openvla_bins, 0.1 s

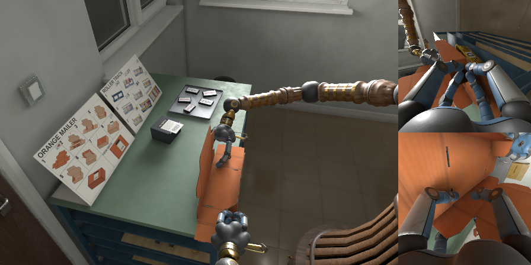R 68 135 1229, -31 93 -18, -75 -36 -56, 45, tips 0 -32 178, 32 0 178, 0 33 179, -33 0 179. L 126 327 1020, 17 -24 96, 65 76 7, 13, tips 0 17 178, 17 0 179, 0 -16 178, -17 0 179. Base. Camera 1783, -2 -74 -67

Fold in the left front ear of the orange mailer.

128 128 128 128 128 128 79 128 128 128 128 128 128 128 128 128 128 128 128 123 123 133 128 131 130 19 128 128 128 128 128 128 128 127 128 128 128 128 128 128 128
